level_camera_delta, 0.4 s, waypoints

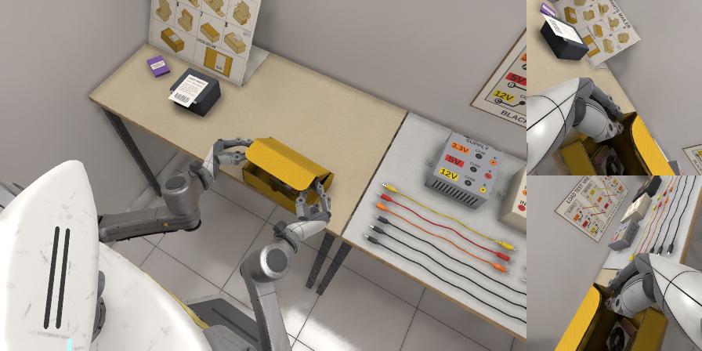R 106 824 417, -1 14 99, 98 22 -2, 8, tips 17 40 134, 27 65 138, 8 64 137, -11 46 60. L -44 824 535, 97 15 22, 24 -21 -95, 8, tips 17 -41 134, 27 -62 137, 9 -67 139, -11 -46 60. Base. Camera 1751, -2 88 48, 100 2 0

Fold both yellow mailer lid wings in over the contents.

R493537488497492494492t502515495i496485495m498486495r500500501 L490539491504507504492t502479492i496516495m497518492r500501501 B500500500
